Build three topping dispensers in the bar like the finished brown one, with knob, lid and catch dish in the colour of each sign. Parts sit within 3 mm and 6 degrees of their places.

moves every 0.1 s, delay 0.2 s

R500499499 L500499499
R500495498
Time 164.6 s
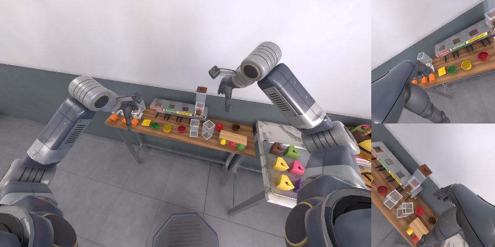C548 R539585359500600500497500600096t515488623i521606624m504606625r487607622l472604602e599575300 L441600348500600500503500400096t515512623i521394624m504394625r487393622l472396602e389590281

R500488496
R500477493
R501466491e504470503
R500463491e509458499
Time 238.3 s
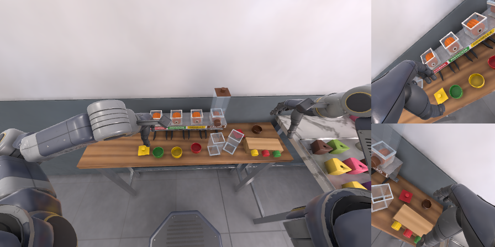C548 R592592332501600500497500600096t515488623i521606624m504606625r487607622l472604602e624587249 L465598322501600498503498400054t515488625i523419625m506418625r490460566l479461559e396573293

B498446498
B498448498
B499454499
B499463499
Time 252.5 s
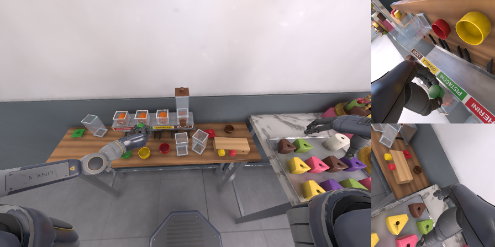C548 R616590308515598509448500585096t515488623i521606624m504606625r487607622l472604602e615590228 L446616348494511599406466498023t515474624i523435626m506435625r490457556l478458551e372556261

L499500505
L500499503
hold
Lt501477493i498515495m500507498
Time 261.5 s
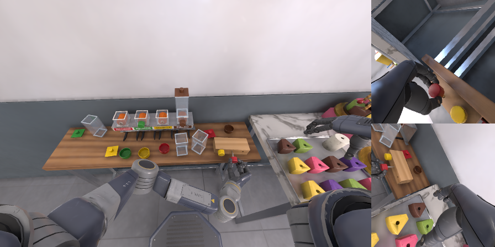C548 R616590308515598509448500585096t515488623i521606624m504606625r487607622l472604602e614590228 L556645312502508600406466505023t515472624i525434626m505434625r490460560l479460554e461614289

L479482486500499500500
L468472498
L462466504500498500500r500499499l500499499e469497510
L460464505e469494512
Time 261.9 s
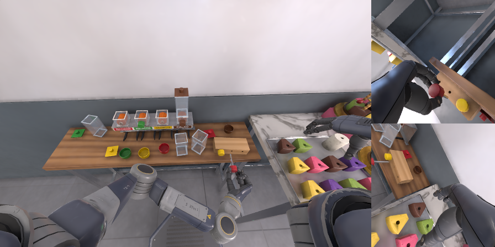C548 R616590308515598509448500585096t515488623i521606624m504606625r487607622l472604602e614590228 L548638305502509600406466504023t515472624i525434626m505434625r490459557l479460552e454617289

L459464505e467492511
L457466505500498500500r499499499l500499499e466491509
L455470507
L453474510
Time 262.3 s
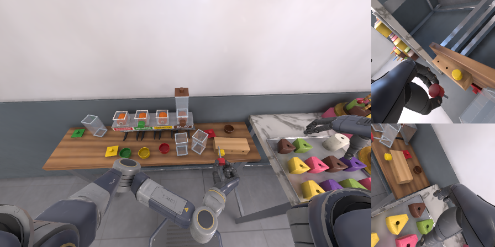C548 R616590308515598509448500585096t515488623i521606624m504606625r487607622l472604602e614590228 L530623307500509600406466503023t515472624i525434626m505434625r490458557l478459551e440613293

L451479512501498500500
L449484513
L448490513
L447495513500498501500
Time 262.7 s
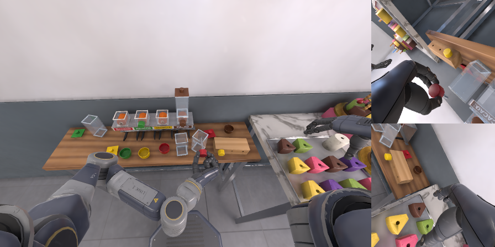C548 R616590308515598509448500585096t515488623i521606624m504606625r487607622l472604602e615590228 L510614312499509600406466502023t515472624i525434626m505434625r490458556l478458551e419604296

L447496514e442452488
L448496515500498500500e443446480
L449495516
L449494515
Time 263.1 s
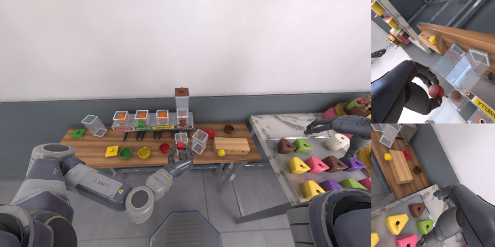C548 R616590308515598509448500585096t515488623i521606624m504606625r487607622l472604602e615590228 L487612319497509600406466500023t515472624i525434626m505434625r490458556l478458551e393584291

L449499510500499500500
L449506504500498500500
L452512497e475480432
L458515492500499500500e483500421
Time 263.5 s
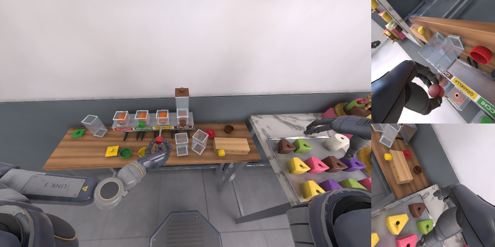C548 R616590308515598509448500585096t515488623i521606624m504606625r487607622l472604602e615591228 L465612324495509599406466498023t515472624i525434626m505434625r490458556l478458551e374562269

L468511493500499500500e491507430
L478504496500499500500e497501454
L488500499t502473490i497517494r500499500
hold
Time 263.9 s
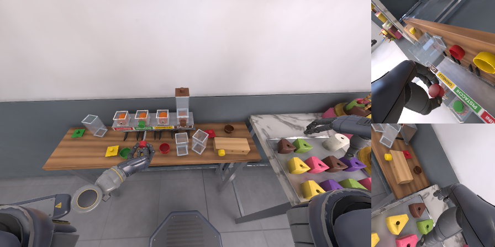C548 R616590308515598509448500585096t515488623i521606624m504606625r487607622l472604602e615590228 L451617322494509599406466497023t515472624i525434626m505434625r490458556l478458551e370562242

hold
hold
L500499499500500500500
hold
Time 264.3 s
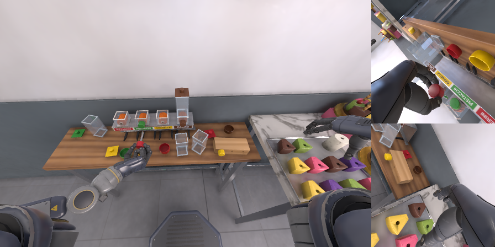C548 R616590308515598509448500585096t515488623i521606624m504606625r487607622l472604602e615591228 L450617322494510599406466497023t515472624i524434626m505434625r490457556l478458551e370562240

B500504500
B500516499
B500532499
B500545499
B500550499
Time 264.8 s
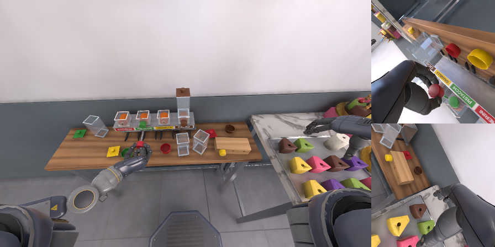C548 R615591308514599509448499585096t515488623i521606624m504606625r487607622l472604602e612591228 L449616322493510599406465497023t515472624i524434626m505434625r490457556l478458551e367562240

B500547498
B501536499
B501520499
hold
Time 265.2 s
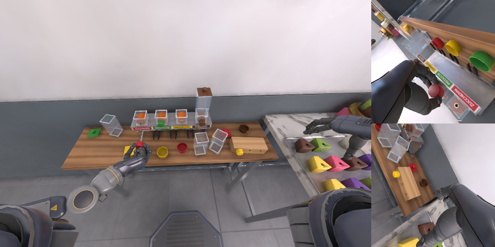C548 R617589308516598509448500585096t515488623i521606624m504606625r487607622l472604602e618591228 L451617322494510599406467497023t515472624i524434626m505434625r490457556l478458551e372562241

hold
hold
hold
hold
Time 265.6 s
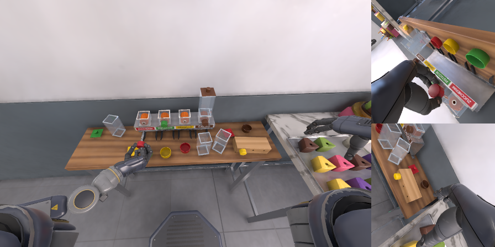C548 R616591308514599509448500585096t515488623i521606624m504606625r487607622l472604602e614591228 L450616322494510599406466497023t515472624i524434626m505434625r490457556l478458551e368562240

hold
hold
hold
hold
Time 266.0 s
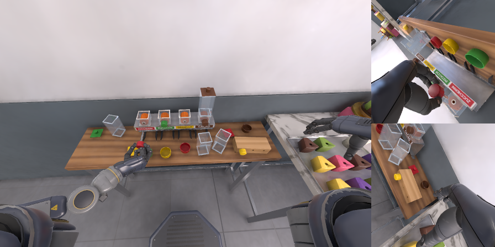C548 R616590308515598509448500585096t515488623i521606624m504606625r487607622l472604602e615591228 L450617322494510599406466497023t515472624i524434626m505434625r490457556l478458551e370562240

hold
L497500504
L495500510499500500500
L495500516
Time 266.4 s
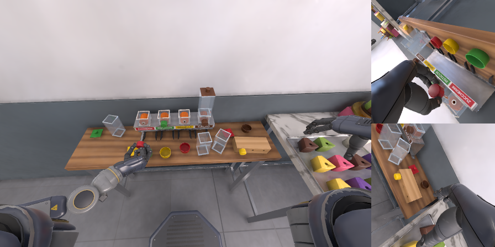C548 R616590308515598509448500585096t515488623i521606624m504606625r487607622l472604602e615591228 L450617323494510599406466497023t515472624i524434626m505434625r490457556l478458551e369562241

L496499518
L497499516
L498500511
L500499505
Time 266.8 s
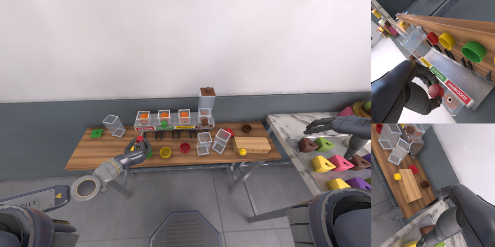C548 R616590308515598509448500585096t515488623i521606624m504606625r487607622l472604602e615591228 L448617330494511599406466498023t515472624i524434626m505434625r490457556l478458551e369561246

hold
Lt504473490i497517494m501512495
hold
L499500499
hold
